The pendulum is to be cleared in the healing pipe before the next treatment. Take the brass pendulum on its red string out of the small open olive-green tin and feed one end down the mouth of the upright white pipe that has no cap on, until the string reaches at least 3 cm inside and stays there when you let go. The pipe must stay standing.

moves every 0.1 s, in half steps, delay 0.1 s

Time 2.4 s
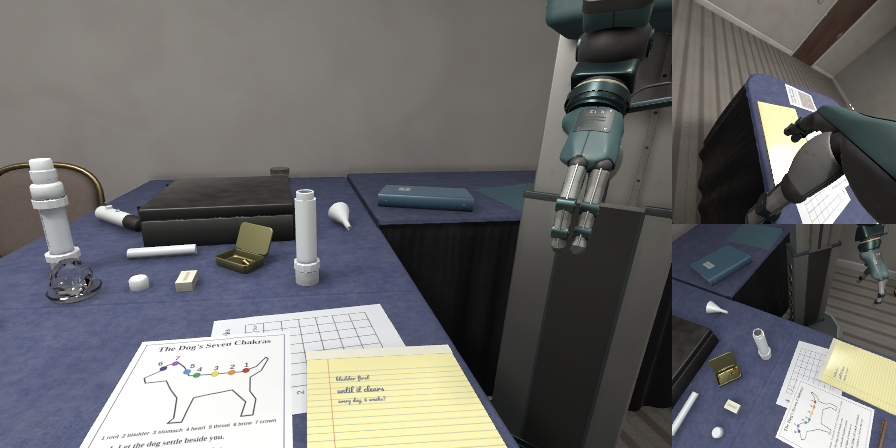C518 R571530357500600500436500423096t515488623i521606624m504606625e559400349

hold
Rm500498500
Ri498500500m500481499
Ri496500500m500456485
Ri495500500m501444462
Ri496500500m502457456
Rm502480467
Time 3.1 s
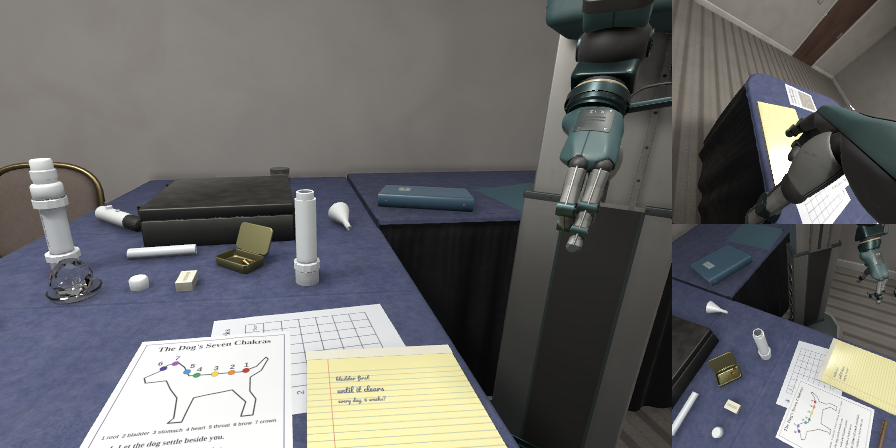C518 R571530357500600500436500423074t515488623i517605624m505549593e559400349

hold
Rm501498493
Rm500500495
R500506500
R500520500e500520500
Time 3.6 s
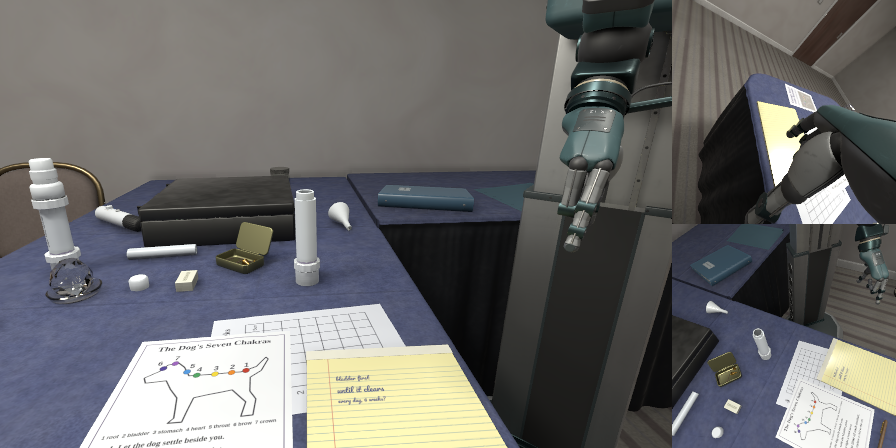C518 R571530357500600500436500423072t515488623i516605624m506544575e559400349

R500534500e500534500
R500540500e500540500
R500534500e500534500
R500522500e501520502
Re502506501
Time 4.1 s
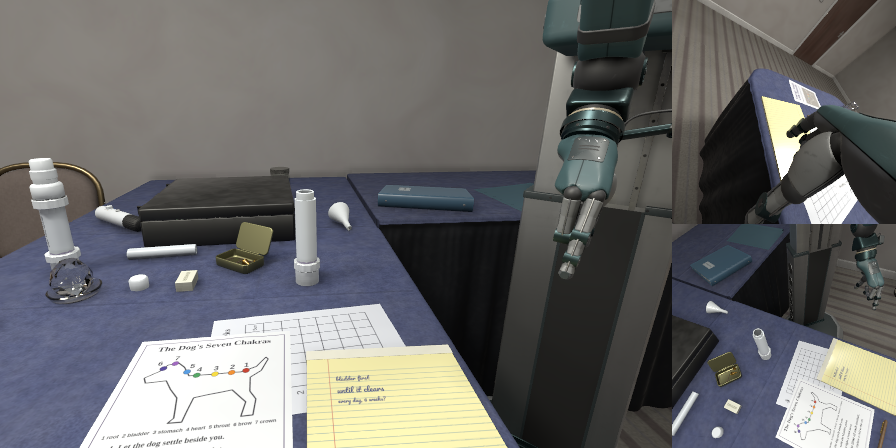C518 R571539357500600500436500423072t515488623i516605624m506544574e559409349

hold
hold
hold
R493500502500502500500t500502501i500496501
R486498506499506502500t500512501i500483501
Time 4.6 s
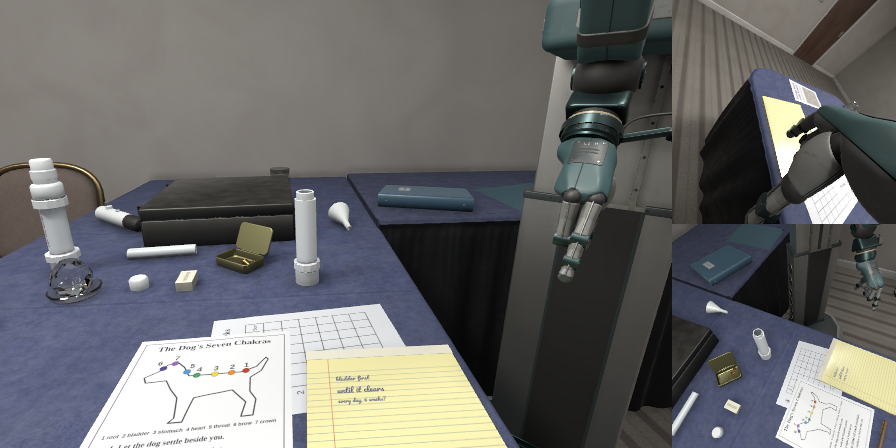C518 R571539357500600500436500423071t515488623i516604624m506544574e559409349

R474496512497510503500
R462496517495516505500t500512501i500487500
R444494522494522507500t500508499i500487500
R430492529494526509500t500506498i500486500
R418490534493528511500t500509499i500487500
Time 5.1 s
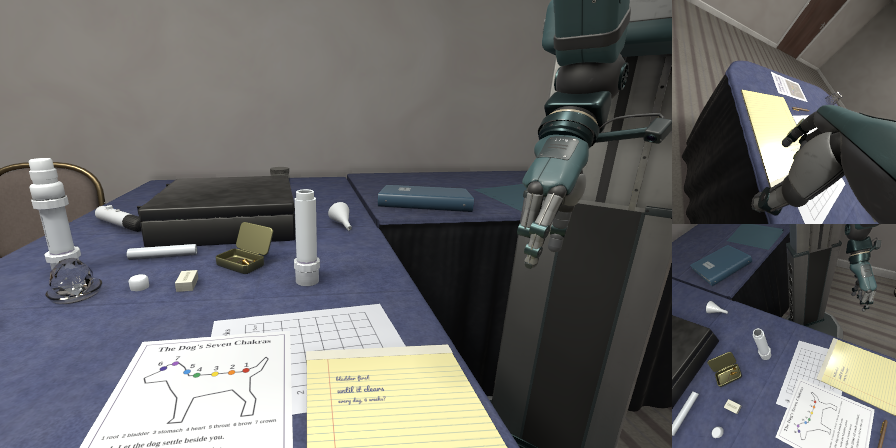C518 R559537362495600496425494434043t515504624i516580625m506544574e550408358

R408490539492530512500t500512500i500488500
R402490542492532514500t500513500i500489500
R397490542492530514500t500512500i500491500
R395488542494528515500t500510500i500495500
R395488544495526517500t500510500i500497500
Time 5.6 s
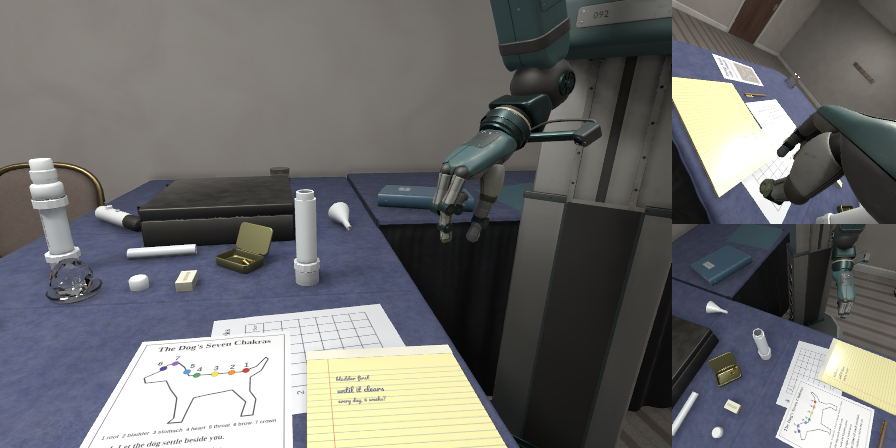C518 R534535371482598492412481457019t515520624i516565625m506544574e538406377

R397488544495522517500t500510500
R397490544495522517500t500501500i500495499m500500499
R397490544496520515500t500502500i499500500m500499500
R396490546498518514500t500501500i500498500m500500499
R398490547499516512500t500504499i500498499m500500498
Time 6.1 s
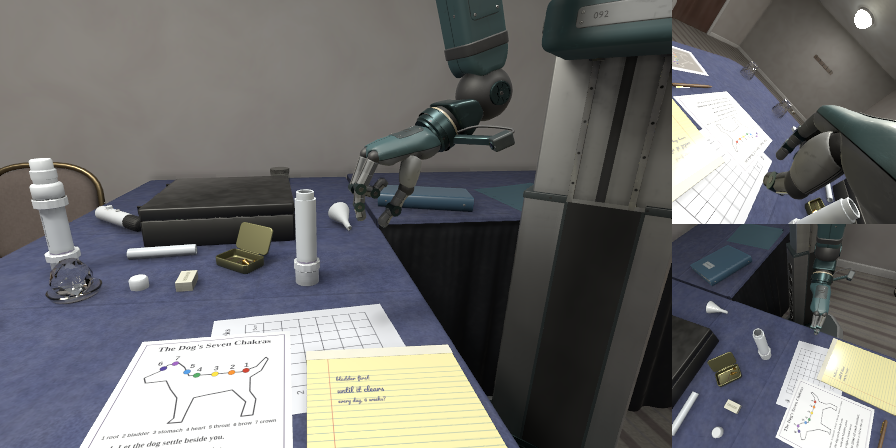C518 R507532382468594493409467474011t515527624i515563625m506543574e533405393

R399492551499516510500t500501500i500499500m500501500
R402494556501516504500t500502500i500502500m500500501
R405496561502516501500
R407498568504516495500
R410502573503516488500
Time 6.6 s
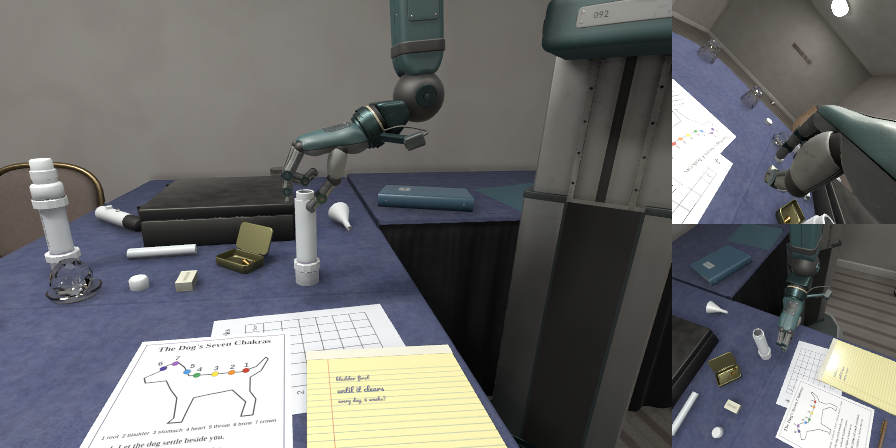C518 R482531397465594499407465487009t515530624i516563625m506544574e531403405

R416504579503516482500
R425510583502516476500
R431518587502516471500
R433526587500516469500
R437542586499514473500
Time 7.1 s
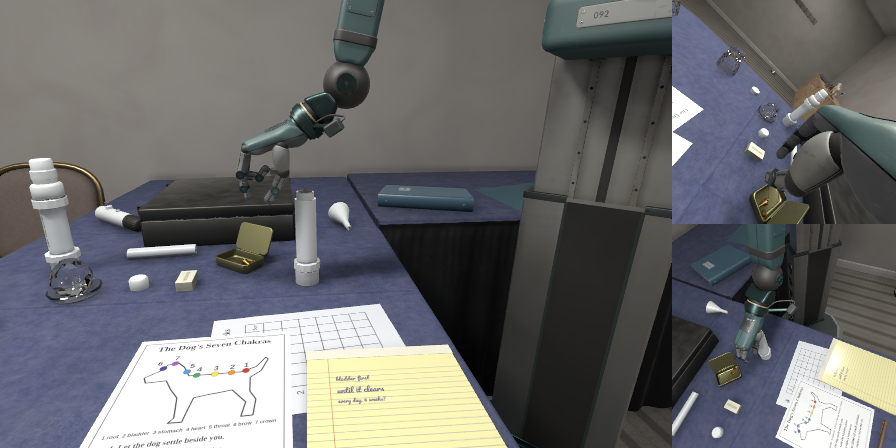C518 R463535417486599504401486501009t515530624i516564625m506544574e530405417

R443556580500512477500
R454570568500510485500
R464576555500508494500
R474572541500506500500
R481558530499504502500
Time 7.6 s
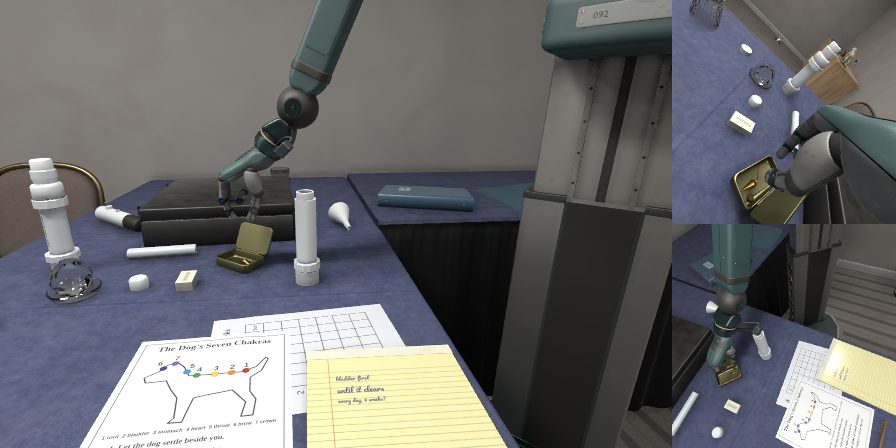C518 R451552433498600504400498510009t515530624i516564625m506544574e527425425

R488540520
R495524511499502502500
R498512506
hold
R500500500
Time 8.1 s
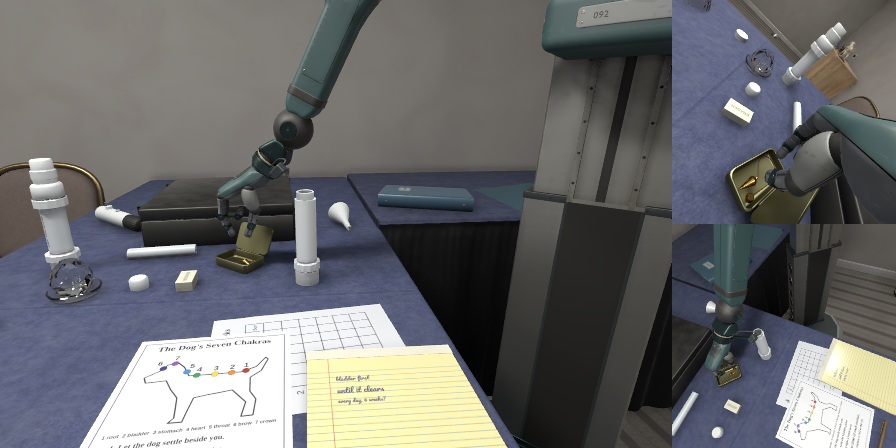C518 R450558436498600504401497511009t515530624i516564625m506544574e527432427

hold
R500502500
R500510500501500498500
R501520502
R503538505499502496500
R502552507497502495500
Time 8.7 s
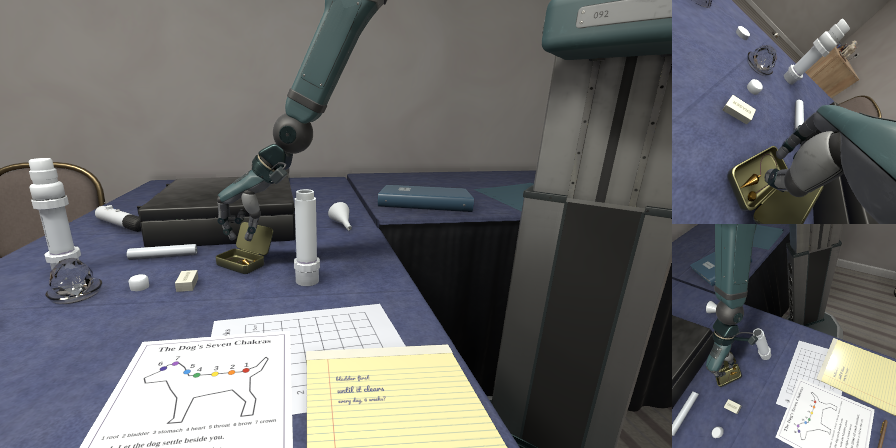C518 R450562437499600504401499512009t515530624i516564625m506544574e528436427

R503556505499502496500
R503548503499502498500
R502534501
R500524500500500500500
R498512501501498502500
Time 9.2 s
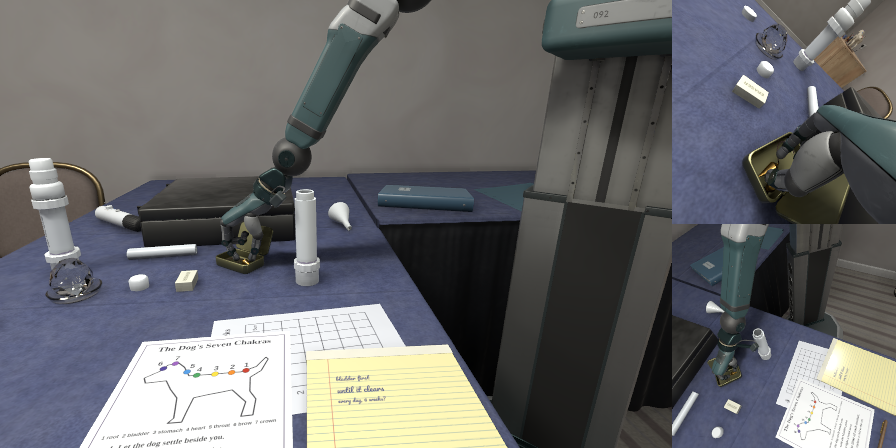C518 R450573437502600503401502513009t515530624i516564625m506544574e530448427

R496506501503498503500
R487500503505496505500i499500500
R482502504507494506500
R478502504505494504500
R479502507504496501500
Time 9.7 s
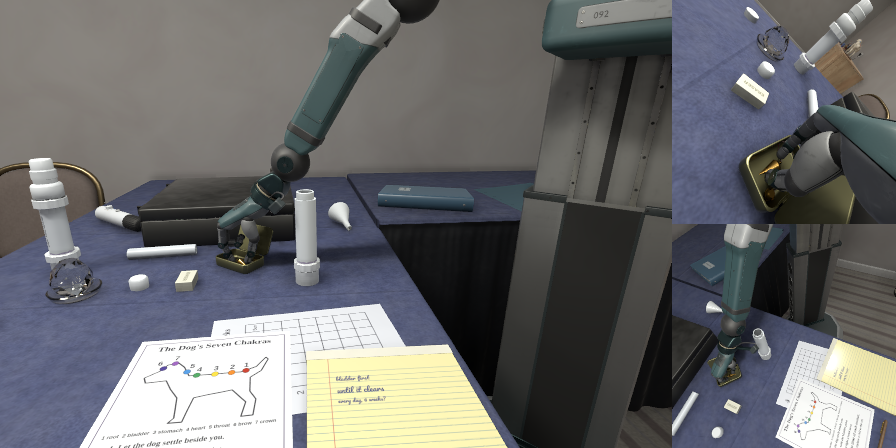C518 R447574438498600506400498509009t515530624i515564625m506544574e531453427

R488498505504498501500
R505500504
R511498505
R514500508500502500500
R509500511
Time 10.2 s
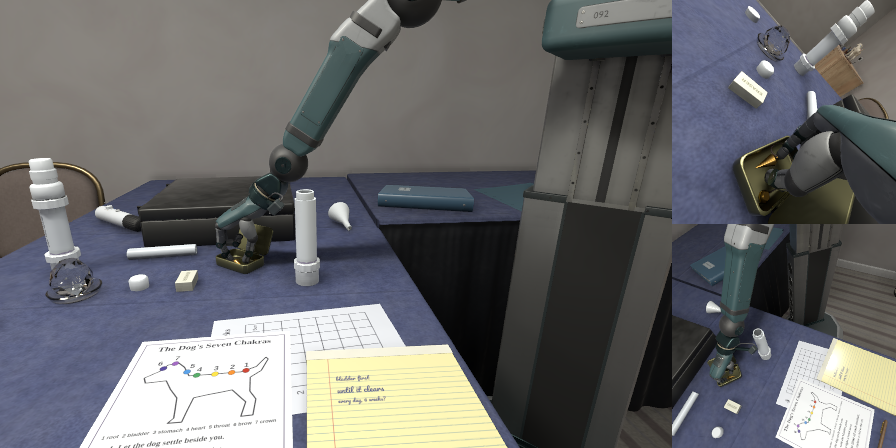C518 R447574439498600508400497508009t515530624i515564625m506544574e531453427

R508500510
R502500507501500502500
R499500502501500504500
R501504498501500504500
R501504498
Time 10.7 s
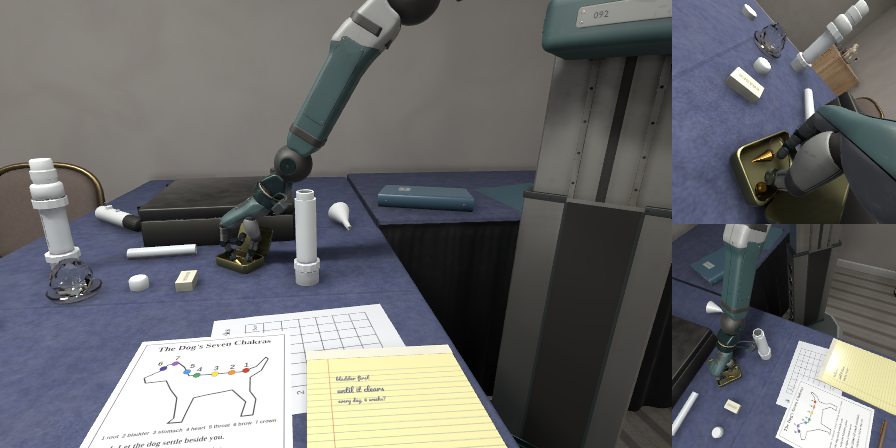C518 R448574441496600508401495509009t515530624i515564625m506544574e531452428

hold
hold
R495500496501496496500
R490496491504494495500
R490496485503492497500
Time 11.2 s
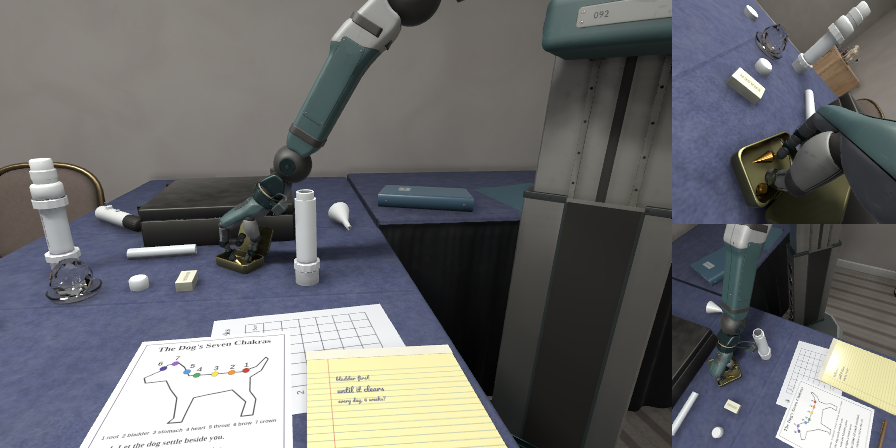C518 R447574440497600509400497506008t515530624i515564625m506544574e531453428

R493498479502492499500
R501500480
R508500486
R509500496498502501500
R509500505496508501500
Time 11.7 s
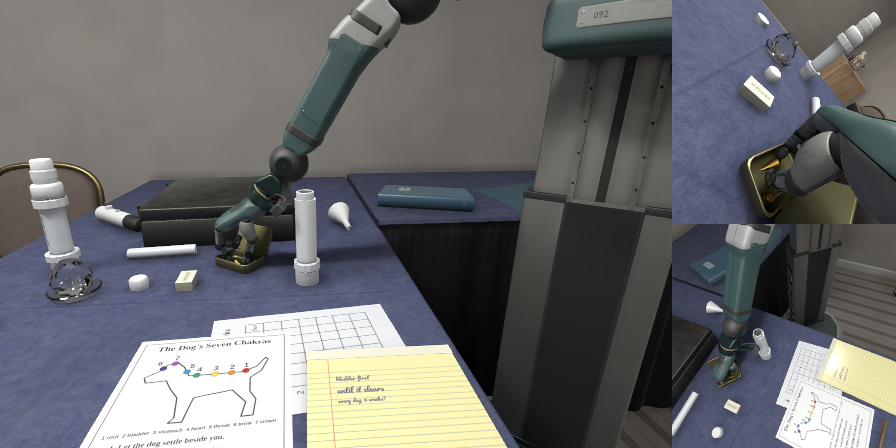C518 R448574437497599510400497503008t515530624i515564625m506544574e530451426

R509500511494512500500
R509500513492512500500
R505502514498506501500
R499502510503500505500
R498504506
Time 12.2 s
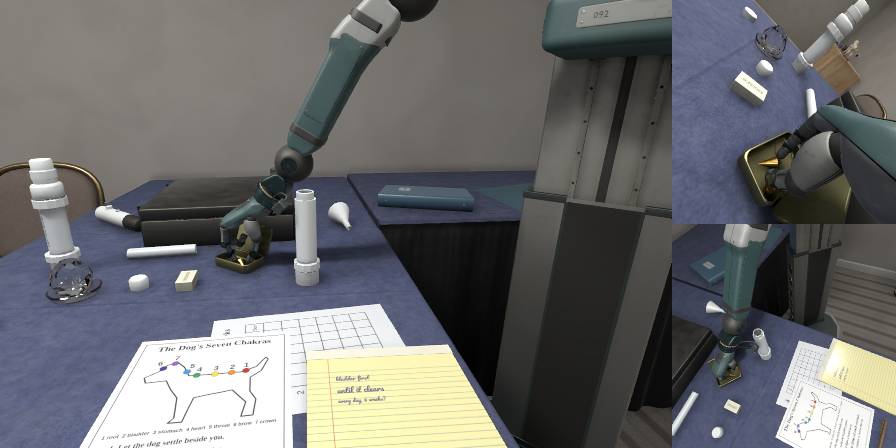C518 R449574439496600507401495510008t515530624i515564625m506544574e530451428

R499504502
hold
hold
hold
R501500498
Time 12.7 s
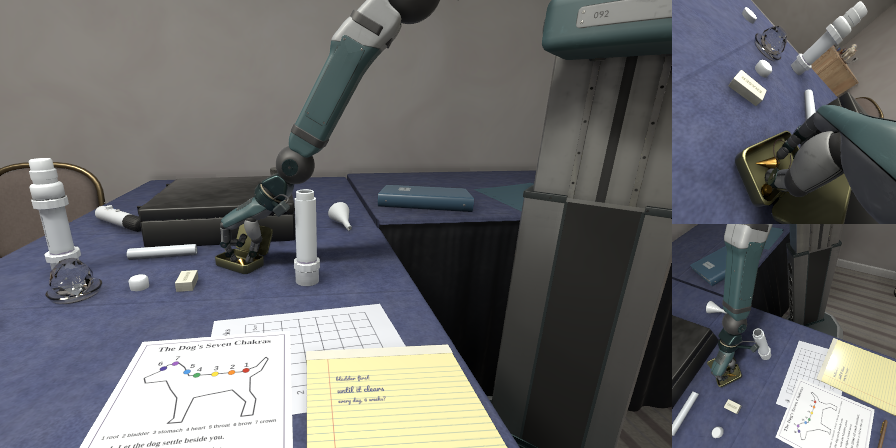C518 R449574440495600507401495509008t515530624i515564625m506544574e530451428

R501498498
hold
R500502500
Rt500504500i501496500
hold
hold
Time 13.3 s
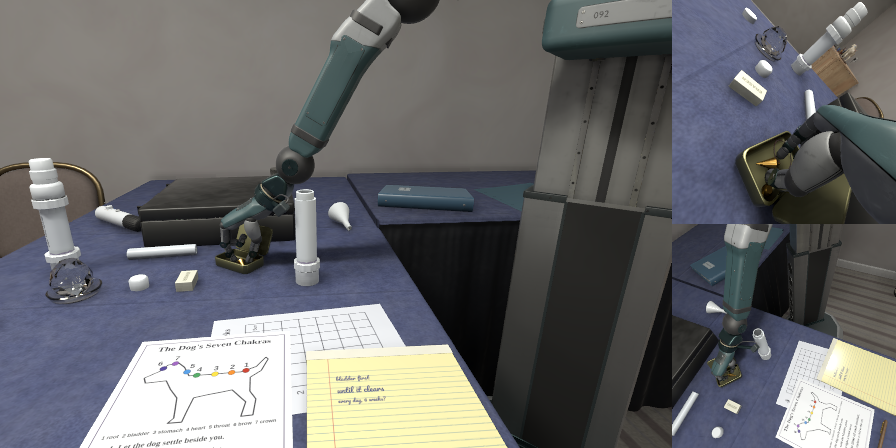C518 R449574439495600507401495509006t515531624i516562625m506544574e530451428

Rt500504500i500496500
Rt500504500i500496500
Rt500504500i500498500
Rt500504499i500496499m500500499
Rt500505499i500495499m500500497
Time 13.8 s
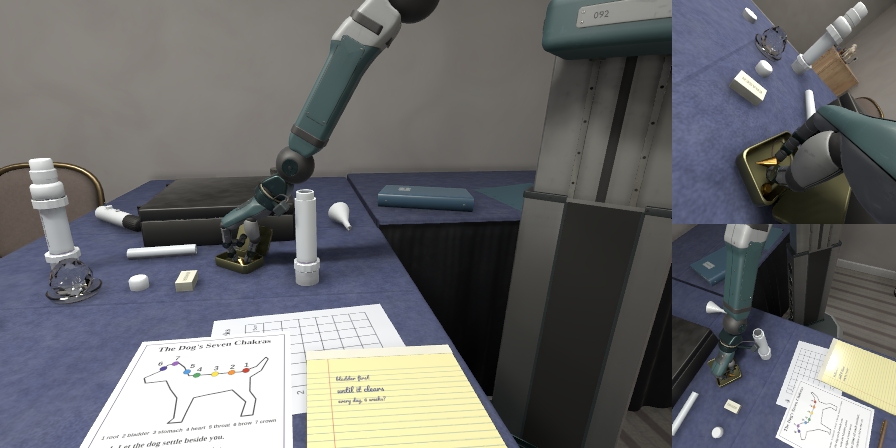C518 R449574439495600507401495509002t515534625i516559626m506544574e530451428

Ri501495499
Rm500500497
Rt500505499i501495499m500500497
hold
hold
